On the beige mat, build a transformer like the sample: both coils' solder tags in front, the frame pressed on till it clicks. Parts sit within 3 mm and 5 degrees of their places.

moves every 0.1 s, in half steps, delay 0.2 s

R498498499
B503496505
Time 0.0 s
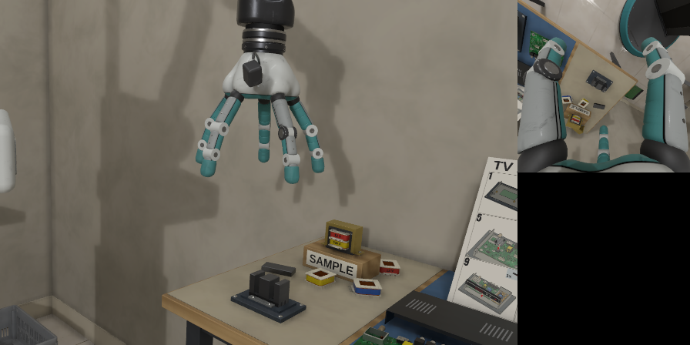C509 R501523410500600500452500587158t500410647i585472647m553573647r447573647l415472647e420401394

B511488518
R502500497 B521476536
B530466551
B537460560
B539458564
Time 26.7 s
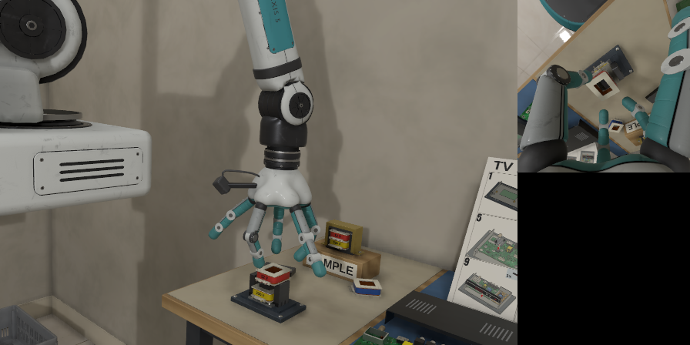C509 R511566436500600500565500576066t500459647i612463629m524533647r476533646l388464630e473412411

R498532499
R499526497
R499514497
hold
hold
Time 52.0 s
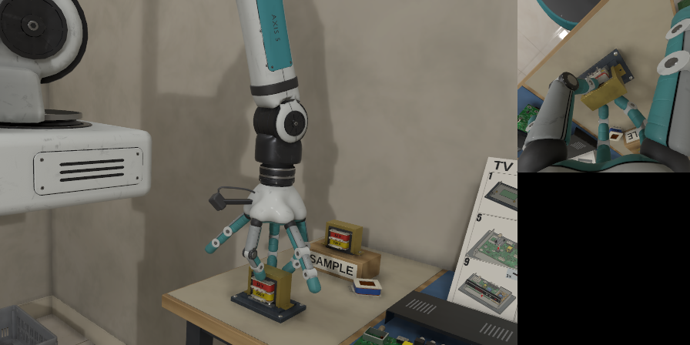C509 R510573437500600500565500576034t500475647i612463629m514520647r485521647l388464629e478416415

Rt500509493i495502504m496492494r505493494l504501504
Rt500512492i494502505m493488493r506489493l506502505
Ri494502505m494489494r506490494l506502505
R498496499i494502505r506490495l506502505
R499494497i494502505m495490495l506502505
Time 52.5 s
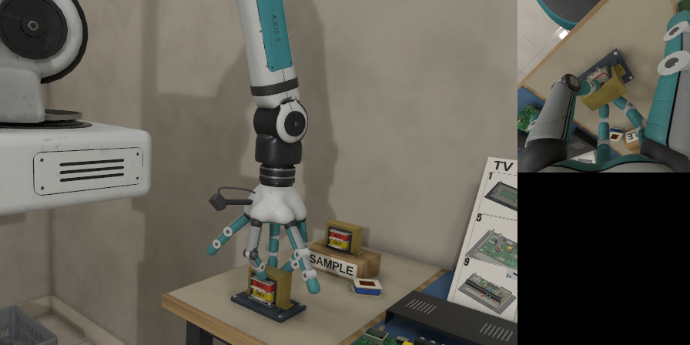C509 R510573437500600500565500576031t500477646i608465633m513520646r487520646l392465633e478416416

R499494497i494502504r505490495l506502504
Ri494502504l506502504
Ri493502504l506502504
Ri493502504m496489495l507502504
R499498497i493502504l507502504
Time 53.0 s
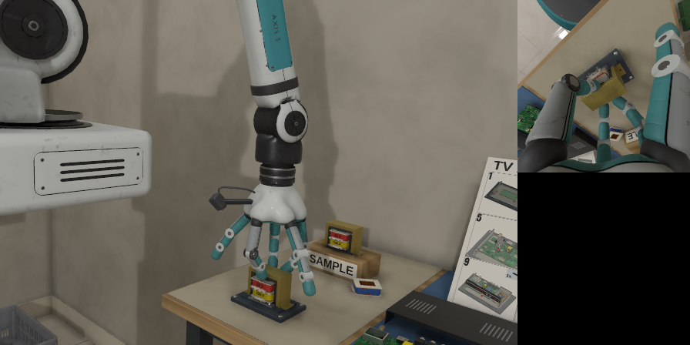C509 R510573437500600500565500576031t500477646i599468640m513520646r487520646l400468639e478416415

Ri494502503
Ri495502502r504489495l505502502
hold
Rt500511495m497491496r503491496
Rt500505498i501500500m499496498r501496498l499500500
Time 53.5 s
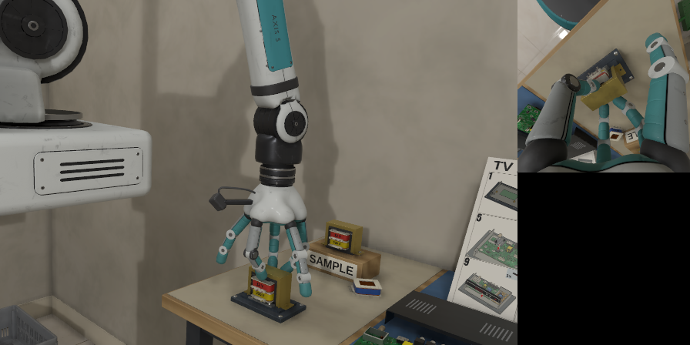C509 R510573437500600500565500576033t500476646i590471644m514520646r486520646l409470644e478416415

Rt500499500i502499499m500501500r500501500l497499499
hold
Rt500499500m501500500r500501500
Rt500499500m501500500r499500500
Rt500498500m502501500r498501500
Rm502502499r498501499
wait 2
R498496499t500499500i509497495m501500501l491497494
R499462497i512496493r499501501l487496492
R500418493t500499500i517495489l485495490
R502386480t500499500i514496490l487496491
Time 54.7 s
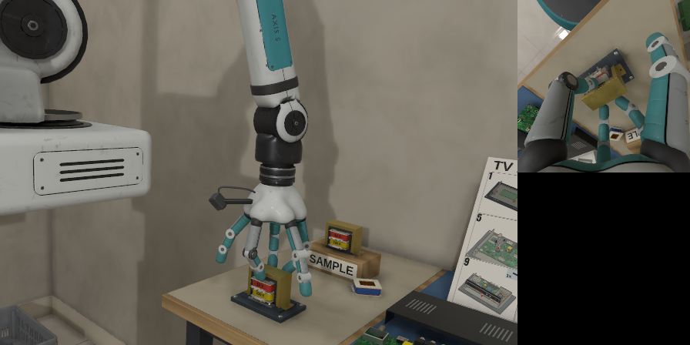C509 R510572437500600500565500576040t500473647i595469642m516523646r484523646l404469642e475414414

R505374467t500499500i510497492m500501500l492497493
R507384461t500495500m503504500r497503500l495498495
R510402461t500492500i503499497m505506500r495506500l497499497
R507440473t500490500m506508500r494508500
R504476488t500489500m507509500r493509500
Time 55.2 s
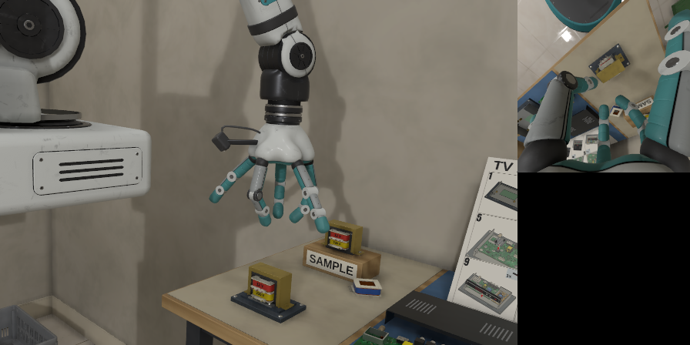C509 R511543431501600501565499576045t500469647i611464630m518525647r482525647l389464630e453400397

Rt500489500m507510500r493510500
Rt500489500m507510500r493510500
Rt500489500m507510500r493510500
hold
Rr497504500
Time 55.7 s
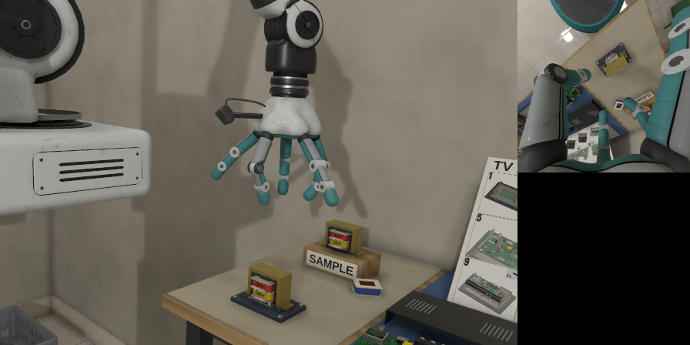C509 R512537428500600500565500576078t500453647i613464629m527538647r473538647l387463629e451400395

hold
hold
hold
hold
hold
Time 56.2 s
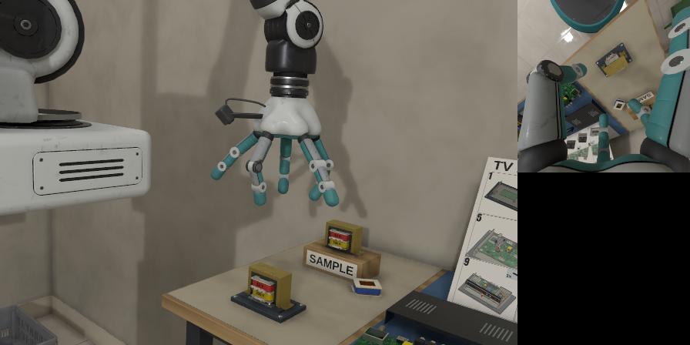C509 R512537428500600500565500576090t500447647i613464629m531543647r469543647l387463629e451400395

hold
hold
hold
hold
hold
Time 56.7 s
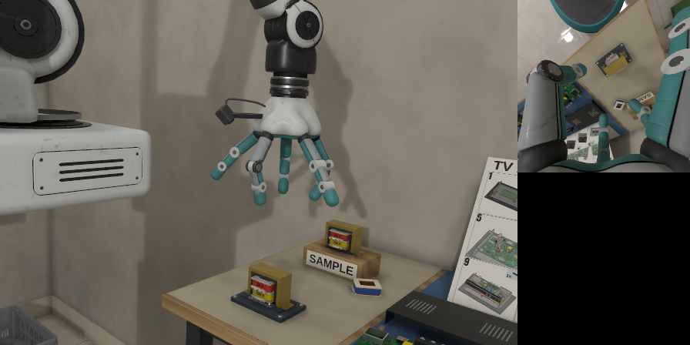C509 R512537428500600500565500576090t500447647i613464629m531543647r469543647l387463629e451400395

done
